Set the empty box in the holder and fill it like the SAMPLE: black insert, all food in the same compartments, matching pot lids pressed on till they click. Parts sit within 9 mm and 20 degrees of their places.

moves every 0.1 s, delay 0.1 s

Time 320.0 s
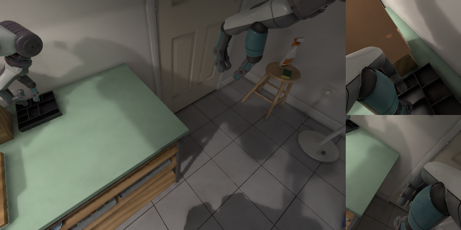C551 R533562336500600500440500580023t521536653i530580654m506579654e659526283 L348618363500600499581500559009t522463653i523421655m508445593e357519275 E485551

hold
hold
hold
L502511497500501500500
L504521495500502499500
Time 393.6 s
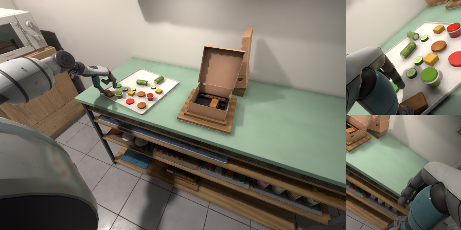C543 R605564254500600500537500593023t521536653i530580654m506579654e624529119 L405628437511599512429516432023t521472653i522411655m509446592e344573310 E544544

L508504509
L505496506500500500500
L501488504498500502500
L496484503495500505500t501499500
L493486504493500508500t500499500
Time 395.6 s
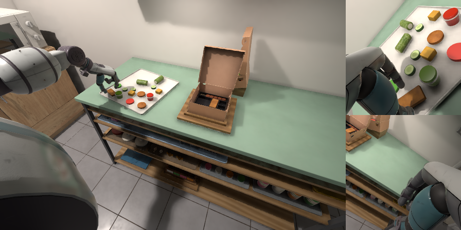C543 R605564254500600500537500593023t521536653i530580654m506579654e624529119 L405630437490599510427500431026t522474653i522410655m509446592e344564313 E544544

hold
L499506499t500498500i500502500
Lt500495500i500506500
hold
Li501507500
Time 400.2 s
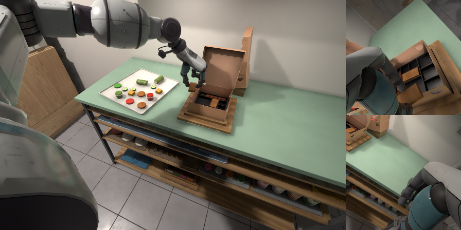C543 R605564254500600500537500593023t521536653i530580654m506579654e624528119 L525603406504599514403500526015t521468653i523420654m509445580e402523365 E544544

L548504488500510500500
L539503490500509500500
L529502492500506499500
L517501495500504499500
L507501498
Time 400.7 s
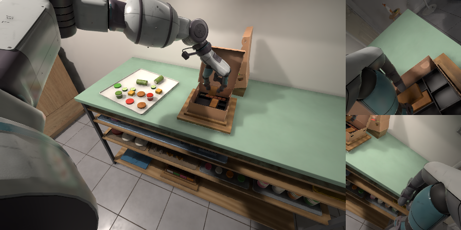C543 R605564254500600500537500593023t521536653i530580654m506579654e624528119 L545605401506599512408500540015t521468653i523420654m509445580e419521370 E544544

hold
hold
hold
L500510501
L500521502
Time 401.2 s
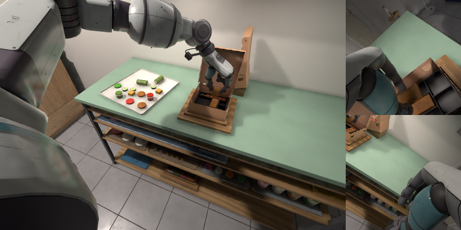C543 R605564254500600500537500593023t521536653i530580654m506579654e624529119 L547605401506599513409500541015t521468653i523420654m509445580e420522370 E544544

L500531503500499499500
L501532504
L500526502
L500517501t500495499i501504500
L500508499t500498500i500501500
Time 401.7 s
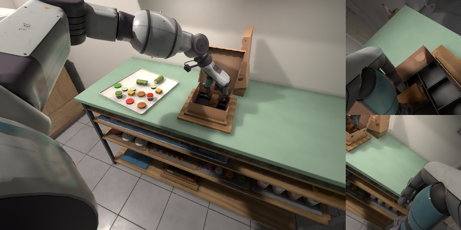C543 R605564254500600500537500593023t521536653i530580654m506579654e624528118 L547619402507599512409501540015t521468653i523420654m509445580e422527371 E544544

Lt500501500i500500499
Li500500499
Lt500501500i500499500
hold
Lt500503500i499496500m500501504
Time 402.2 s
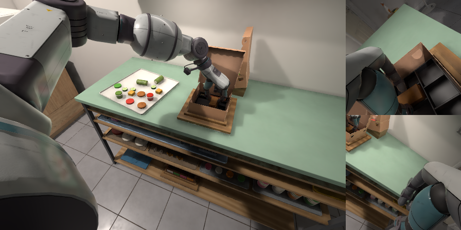C543 R605564254500600500537500593023t521536653i530580654m506579654e624529119 L547620402507599513409501540017t521469654i523418654m509445580e422527371 E544544

Li499495500m500500507
Li499495500m500500507
Lt501501500m499500507
Lm499500503
Lm500500503
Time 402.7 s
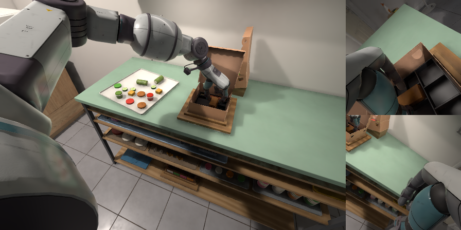C543 R605564254500600500537500593023t521536653i530580654m506579654e624529119 L547620402507599513409501540022t521472653i522412655m509446589e422527371 E544544

Lm500500503
hold
Lm500500502
hold
L500494500
L500483500
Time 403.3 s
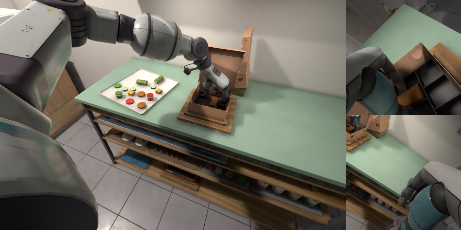C543 R605564254500600500537500593023t521536653i530580654m506579654e624529118 L547620402507599513409501541023t521472654i522412655m509446593e422527371 E544544

L498468501500499500500
L493456501500497501500
L482455504500492500500t500503500i500497500
L465465507500486500500t500507500i499493500
L452480512500480500500t500510500i499490500
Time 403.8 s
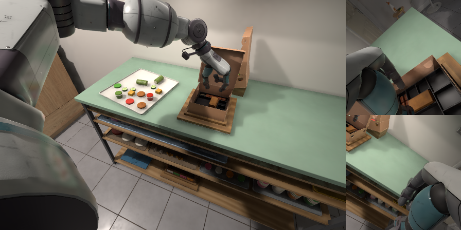C543 R605564254500600500537500593023t521536653i530580654m506579654e624529119 L539601404506599514405501530027t521475654i522409655m509446593e411519368 E544544

L447492517499477501500t500511500i499489500
L449501523499476501500t500511500i500489500
L452505528500476501500t500511500i500490500
L454507531500476501500t500509500i500492500e466512485
L456509534500475501500e471516487
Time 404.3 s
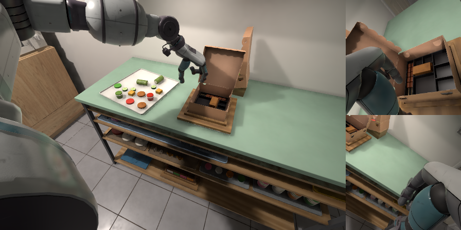C543 R605564254500600500537500593023t521536653i530580654m506579654e624529118 L514600416499599514401501489052t521492654i521392655m509446593e389522359 E544544

L457511536500476501500e477514489
L458511538500477500500
L460512540501477501500
L462514541501478501500
L465515543501479501500
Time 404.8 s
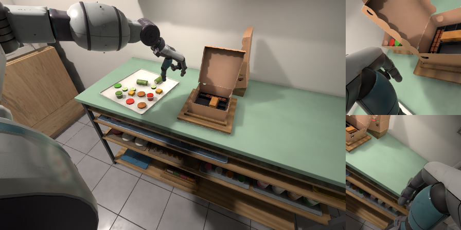C543 R605564254500600500537500593023t521536653i530580654m506579654e624529119 L493606435494599512413501450056t521494654i521390655m509446593e381527354 E544544

L466516544500480501500
L468517546501481501500
L470518547501482501500
L472518546501483501500e516500510
L476517543501485501500e518499510
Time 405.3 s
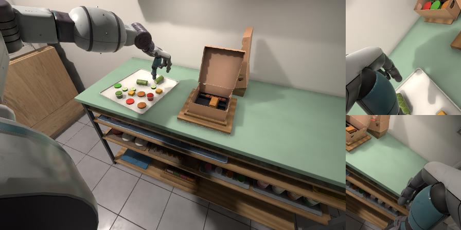C543 R605564254500600500537500593023t521536653i530580654m506579654e624529119 L476615457490599509434500425056t521494654i521390655m509446593e385527357 E544544

L481515536501488501500
L487511527501491501500
L493506517501495500500
L497503507501498500500
hold
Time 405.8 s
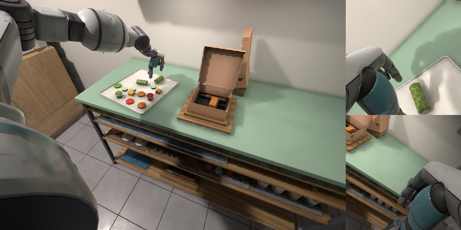C543 R605564254500600500537500593023t521536653i530580654m506579654e624529119 L469620468489599507445500416056t521494654i521390655m509446593e391526361 E544544

hold
hold
L507505499
L512511498501501501500
L512517498
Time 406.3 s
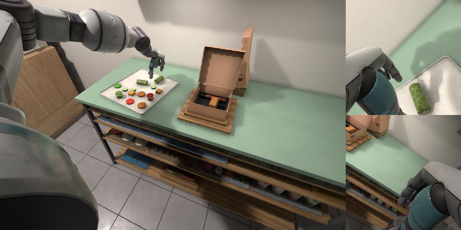C543 R605564254500600500537500593023t521536653i530580654m506579654e624529119 L472622468488599508445500417056t521494654i521390655m509446593e394526362 E544544

L506519499
L501517500
L500512500
L499507500
L500502500
